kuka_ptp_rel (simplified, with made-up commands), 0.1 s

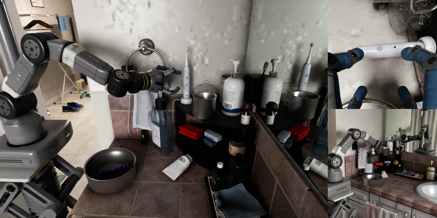R joints 10 37 83 -81 -57 -75, 611 91 1182, 67 73 -16, -60 40 -69, 68, tips 0 -41 123, 41 0 124, 0 41 123, -41 0 124. Torso joints 259. Camera 654 -665 1389, -10 91 -40, 100 9 -4

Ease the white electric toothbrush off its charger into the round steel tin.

PTP_REL {A1 -0.21, A2 0.08, A3 -0.09, A4 0.13, A5 0.18, A6 -0.03}
